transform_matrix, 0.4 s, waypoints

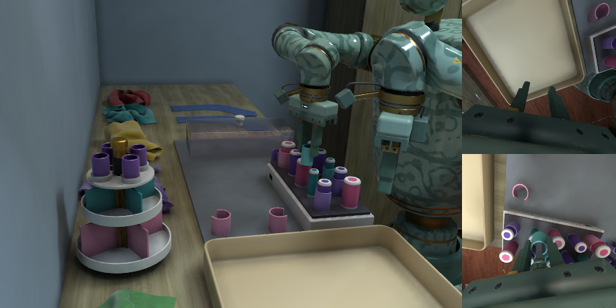R 450 84 954, 0 0 -100, 37 -93 0, 28. L 464 413 1022, 1 1 -100, -63 -77 -1, 37. Base. Camera 908 1020 1331, -26 -90 -36, -96 26 4
right matrix: 0.931 0.365 0.004 0.450 0.365 -0.931 0.001 0.084 0.004 0.000 -1.000 0.954; gripper: 0.028
left matrix: 0.773 -0.634 0.006 0.464 -0.634 -0.773 0.005 0.413 0.001 -0.008 -1.000 1.022; gripper: 0.037
base: 0.000 0.000 0.000

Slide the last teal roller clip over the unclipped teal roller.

right matrix: 0.888 0.460 0.003 0.435 0.460 -0.888 0.001 0.095 0.003 0.000 -1.000 0.954; gripper: 0.017
left matrix: 0.773 -0.634 0.006 0.464 -0.634 -0.773 0.005 0.413 0.001 -0.008 -1.000 1.021
